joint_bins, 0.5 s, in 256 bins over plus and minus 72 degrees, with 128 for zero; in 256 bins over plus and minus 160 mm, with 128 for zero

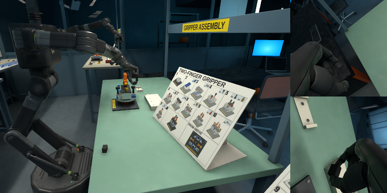R joints 88 26 -105 91 44 -63 45, 571 -105 115, 17 -38 -91, 88 47 -4, 10, tips 15 29 124, 15 64 125, 7 45 62, -10 42 57, -22 41 51. L joints 114 72 -99 93 84 -69 23, 510 425 327, 0 1 -100, -100 0 0, 17, tips 15 -24 124, 16 -69 126, 7 -43 74, -10 -40 66, -21 -39 60. Torso joints 371. Base. Camera 422 -1213 429, 19 92 -35, 98 -20 0

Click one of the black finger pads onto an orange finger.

145 144 141 141 156 101 135 0 128 128 128 128 128 128 128 128 128 128 128 128 128 128 128 128 128 128 128 128 128 128 44 128 128 128 128 128 128 128 128 128 128 128 128 128 128 128 127 128 128 128
